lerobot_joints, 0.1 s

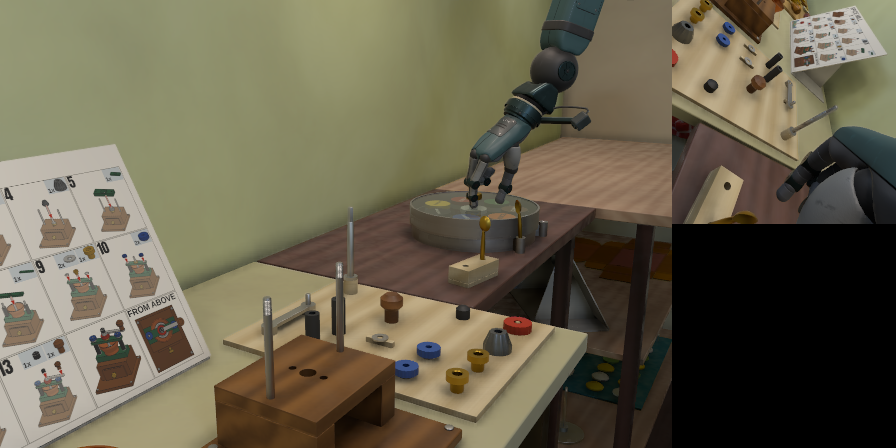R joints -44 51 111 -20 -16, 452 380 995, 14 -10 -99, 55 83 -1, 25, tips 15 19 124, 15 75 125, 6 43 74. Torso joints 864. Base. Camera 160 1484 1250, 45 -86 -26, -89 -46 -1
{"j1.pos": -43.5, "j2.pos": 51.4, "j3.pos": 111.0, "j4.pos": -20.1, "j5.pos": -16.3, "grip.pos": 26, "thumb_x.pos": 15.4, "thumb_y.pos": 19.2, "thumb_z.pos": 124.4, "index_x.pos": 15.3, "index_y.pos": 74.6, "index_z.pos": 125.4, "middle_x.pos": 6.2, "middle_y.pos": 43.1, "middle_z.pos": 74.3, "t1.pos": 864.2, "forward.pos": 0.0, "left.pos": 0.0, "turn_left.pos": 0.0}

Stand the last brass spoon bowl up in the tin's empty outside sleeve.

{"j1.pos": -44.1, "j2.pos": 52.3, "j3.pos": 109.8, "j4.pos": -20.1, "j5.pos": -16.3, "grip.pos": 26, "thumb_x.pos": 15.3, "thumb_y.pos": 19.3, "thumb_z.pos": 124.4, "index_x.pos": 15.6, "index_y.pos": 74.9, "index_z.pos": 125.3, "middle_x.pos": 6.2, "middle_y.pos": 43.2, "middle_z.pos": 74.4, "t1.pos": 864.3, "forward.pos": -0.1, "left.pos": 0.0, "turn_left.pos": 0.0}
